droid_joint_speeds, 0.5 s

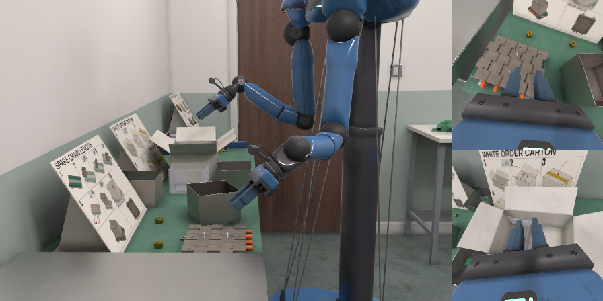R joints 22 -12 137 24 -74 156, 485 -287 266, 82 9 -57, 11 -99 0, 19. L joints 47 6 92 40 -68 123, 519 490 114, 76 -6 -65, -8 -100 0, 30. Torso joints 791. Base. Camera 818 1713 512, -21 -96 -19, -98 22 -1

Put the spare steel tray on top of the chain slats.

[0.00, 0.00, 0.00, 0.00, 0.00, 0.00, 0.80, -0.75, -0.34, 0.62, -0.84, 0.21, 1.22, 0.68, 0.000, 0.000, 0.000, 0.000]
